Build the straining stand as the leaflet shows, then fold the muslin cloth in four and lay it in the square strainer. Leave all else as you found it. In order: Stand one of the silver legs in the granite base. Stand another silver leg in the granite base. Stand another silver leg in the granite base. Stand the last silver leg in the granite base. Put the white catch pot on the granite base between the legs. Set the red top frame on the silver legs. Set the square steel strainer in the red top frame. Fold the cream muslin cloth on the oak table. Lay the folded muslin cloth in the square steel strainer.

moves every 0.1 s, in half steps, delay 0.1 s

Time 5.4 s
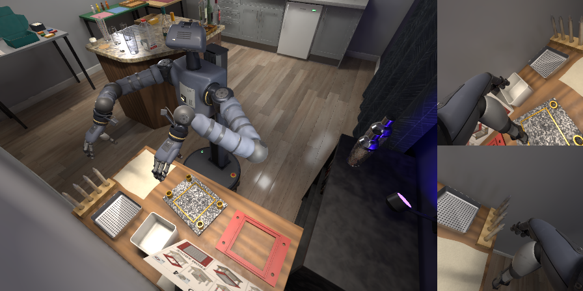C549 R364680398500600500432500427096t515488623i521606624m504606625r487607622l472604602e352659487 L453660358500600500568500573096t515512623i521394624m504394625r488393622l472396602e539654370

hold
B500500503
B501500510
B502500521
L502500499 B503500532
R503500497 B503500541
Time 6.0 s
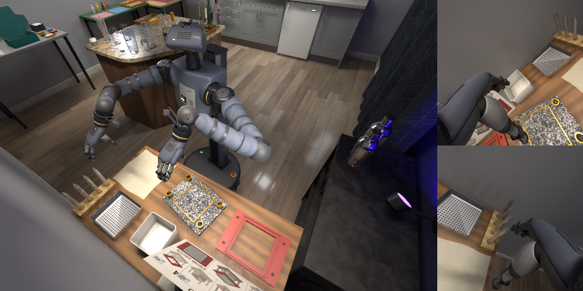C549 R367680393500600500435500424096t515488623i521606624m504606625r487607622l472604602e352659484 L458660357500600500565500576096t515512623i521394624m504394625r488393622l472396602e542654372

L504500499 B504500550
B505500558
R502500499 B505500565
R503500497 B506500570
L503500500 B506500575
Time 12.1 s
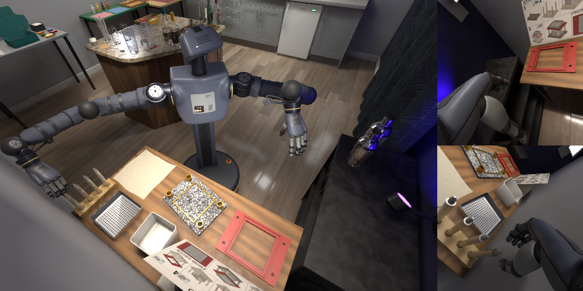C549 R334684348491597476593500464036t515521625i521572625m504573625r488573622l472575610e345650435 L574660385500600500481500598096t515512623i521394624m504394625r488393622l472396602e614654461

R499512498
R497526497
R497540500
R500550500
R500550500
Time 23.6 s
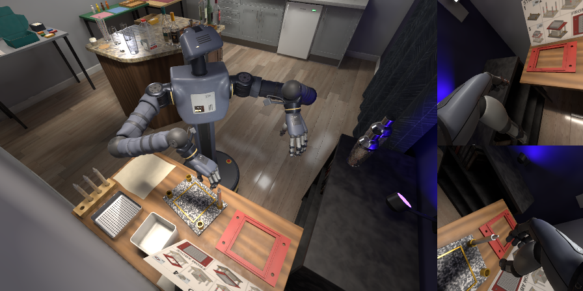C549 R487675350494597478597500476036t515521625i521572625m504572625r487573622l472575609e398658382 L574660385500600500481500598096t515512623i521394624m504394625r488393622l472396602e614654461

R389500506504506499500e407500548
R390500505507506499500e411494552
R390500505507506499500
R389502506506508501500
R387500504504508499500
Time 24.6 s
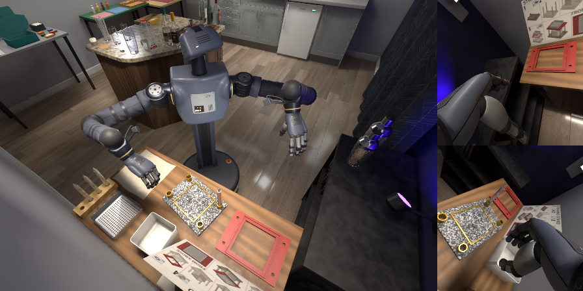C549 R428676353495599487593499464036t515521625i521572625m504572625r487573622l472575609e355657415 L574660385500600500481500598096t515512623i521394624m504394625r487393622l472396602e614654461

R387508504506506498500
R387508504506506498500
R390508505504506499500
R390508505504508499500
R390508505504508499500
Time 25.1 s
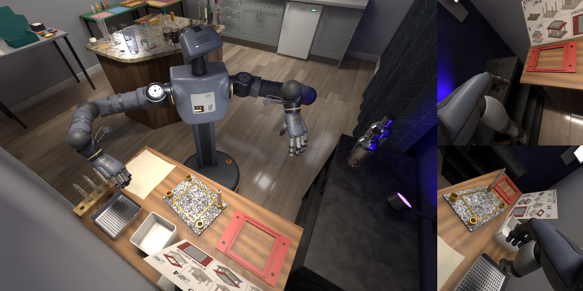C549 R398678355497600491591499459036t515521625i521572625m504572625r487573622l472575609e345650434 L574660385500600500481500598096t515512623i521394624m504394625r488393622l472396602e614654461

R387508504504506499500
R387508504506506498500
R390508505507506499500
R390508505506508501500
R390508505504508499500
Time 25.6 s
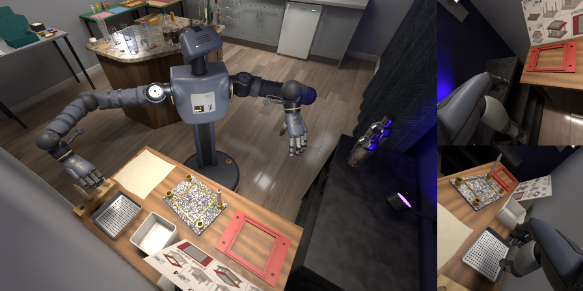C549 R369680356498600496588500453036t515521625i521572625m504572625r487573622l472575609e343645443 L574660385500600500481500598096t515512623i521394624m504394625r488393622l472396602e614654461

R390506505504506499500
R399506506504506499500
R413508504504506499500
R442514501
R470518501
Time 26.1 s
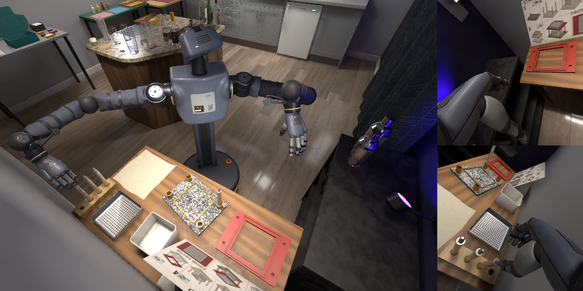C549 R342682358500600500585499448036t515521625i521572625m504572625r487573622l472575609e343646441 L574660385500600500481500598096t515512623i521394624m504394625r487393622l472396602e614654461

R488514502
hold
R500500500
hold
R502502499
R502512499500502500500
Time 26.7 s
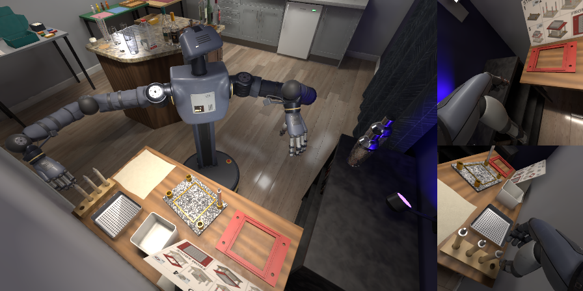C549 R340684358500600500585500448036t515521625i521572625m504572625r487573622l472575609e344647440 L574660385500600500481500598096t515512623i521394624m504394625r488393622l472396602e614654461

R501524502
R501540502
R500548500
R500550500
R500544500
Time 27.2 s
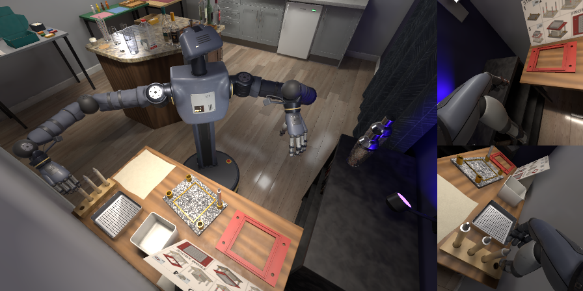C549 R340693358500600500585500447036t515521625i521572625m504572625r487573622l472575609e343646441 L574660385500600500481500598096t515512623i521394624m504394625r488393622l472396602e614654461

R500532500
R500520500
hold
R501502502
hold
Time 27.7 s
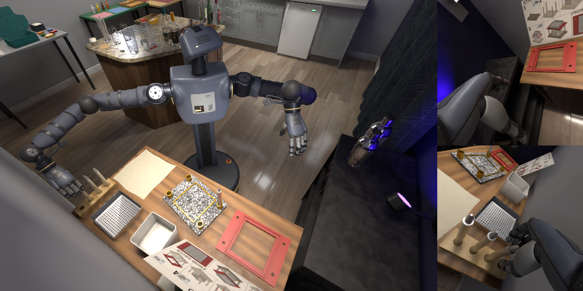C549 R340700358500600500585500447036t515521625i521572625m504572625r487573622l472575609e343647441 L574660385500600500481500598096t515512623i521394624m504394625r488393622l472396602e614654461

hold
Rt500506500i500496500m500496500r500495500l500495500
Ri500495500r500494500
Rt500506500m500496500r500494500l500495500
Rt500505500i500495500m500496500r500494500l500495500
Rt500505500i500495500m500496500r500494500l500495500
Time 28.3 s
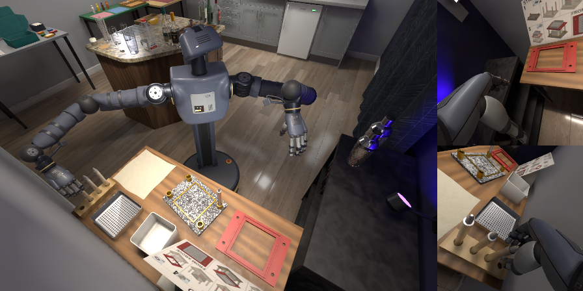C549 R340700358500600500585500447026t515527625i521568625m504568625r487568622l472570609e343647441 L574660385500600500481500598096t515512623i521394624m504394625r487393622l472396602e614654461

Rt500504500i500495500m500496500r500494500l501495500
Rt500505500i500495500m500496500r500494500l501495500
Rt500505500i500495500m500496500r500494500l500495500
R500500500t500505500i500495500m500496500r500494500l500495500
Rt500500499i500499500m500496501r500494499l500495500
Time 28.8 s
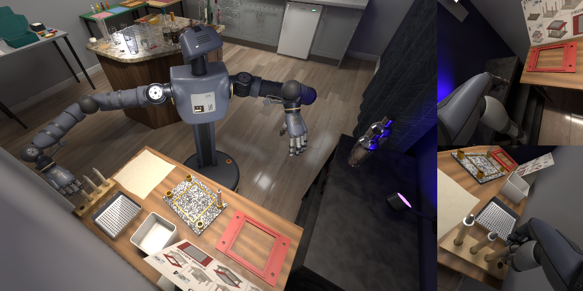C549 R340699358500600500585500447013t515533625i521561626m504562625r487558622l473562609e343647441 L574660385500600500481500598096t515512623i521394624m504394625r488393622l472396602e614654461

Rt500500499i500500499m500495500r500494499l500495500
Rt500507498i500496499m501500499r500499500l500498500
Rt501512497i499494499m501500499l500499500
Rt500510498i499495499m500501499r500502500
Rm500498499
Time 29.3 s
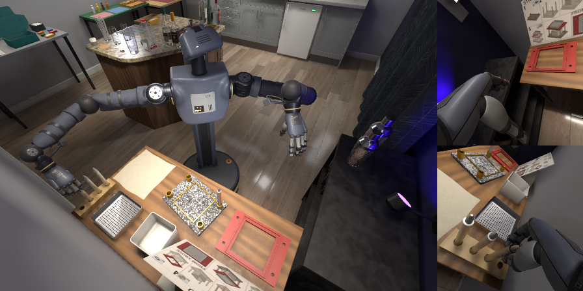C549 R340699358500600500585500447011t515534624i521560626m504561625r487553622l472556609e343647441 L574660385500600500481500598096t515512623i521394624m504394625r488393622l472396602e614654461

hold
R500498500
R500484500
R500466500t501508498i500494498
R504448499
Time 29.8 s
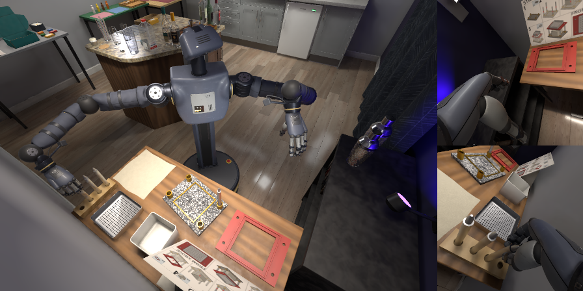C549 R340698358500600500585500447011t515535625i521560626m504561625r487554621l472556609e343646441 L574660385500600500481500598096t515512623i521394624m504394625r487393622l472396602e614654461

R512436498m500497499
R533442493500498500500t502509497
R557456487502496499500t502510497i499494498
R580462481502494499500
R592460476500492500500i499493498
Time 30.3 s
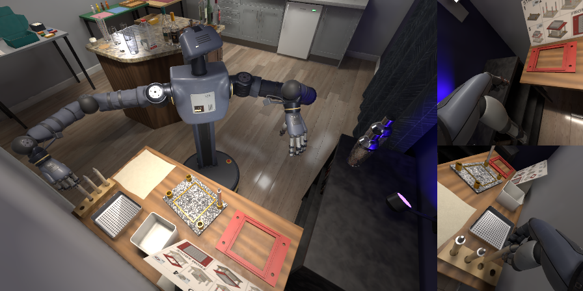C549 R347685356500600500586500448011t515535624i521560626m504561625r487554621l472556609e344646441 L574660385500600500481500598096t515512623i521394624m504394625r487393622l472396602e614654461

R599458476500492500500
R600458477500492500500
R600460477500492500500e513514459
R600464477500492500500e516510453
R603472475499492498500e519512451
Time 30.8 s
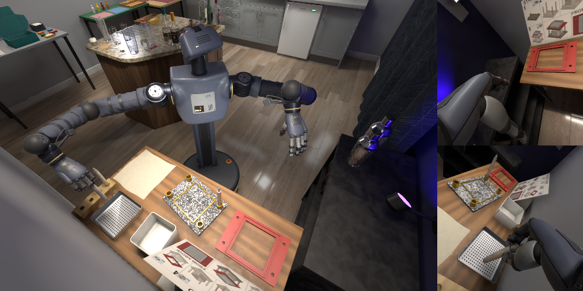C549 R372674350500600501589501455011t515535624i521560626m504561625r487554621l472556609e346650432 L574660385500600500481500598096t515512623i521394624m504394625r488393622l472396602e614654461

R606482475499494498500
R606490475500494500500
R606496475500492500500
R606500475500492500500
R606500475499492498500
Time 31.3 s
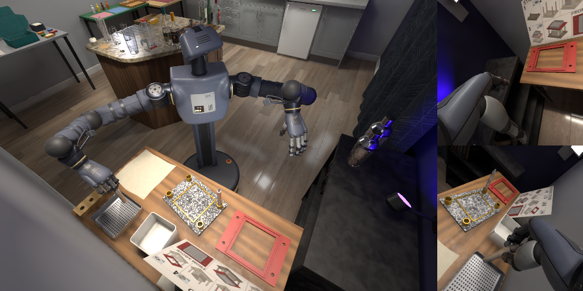C549 R400670343499600500592501461011t515535624i521560626m504561625r487554621l472556609e353654417 L574660385500600500480500598096t515512623i521394624m504394625r488393622l472396602e614654461

R606500475499492498500
R606500475500492500500
R606502475500494500500t501509498e554502443
R605504476500494500500
R605508476499492498500
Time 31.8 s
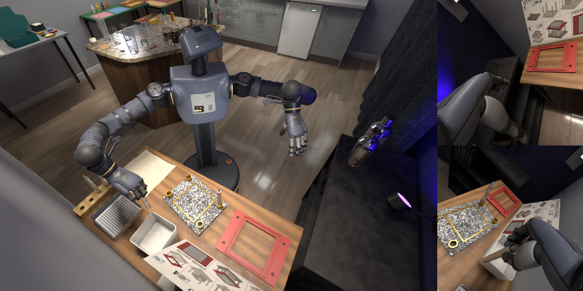C549 R429671337499600501594501467011t515535625i521560626m504561625r487554621l472556609e367657400 L574660385500600500481500598096t515512623i521394624m504394625r488393622l472396602e614654461

R605516476499492498500
R603524475500494500500
R602526476500494500500
R603526478499492498500
R600528477499492498500e573500466
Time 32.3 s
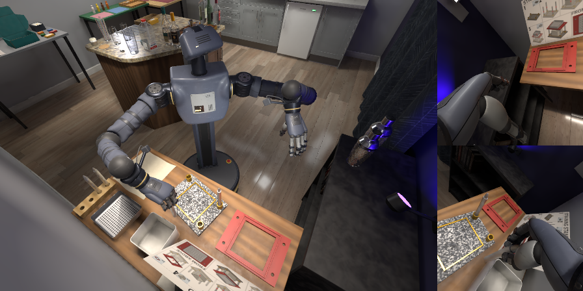C549 R456676330500600501596501473011t515535625i521560626m504561625r487554621l472556609e385659387 L574660385500600500480500598096t515512623i521394624m504394625r488393622l472396602e614654461

R593526478499494498500
R580524481497494500500
R555526488
R531528493500498500500
R512528498
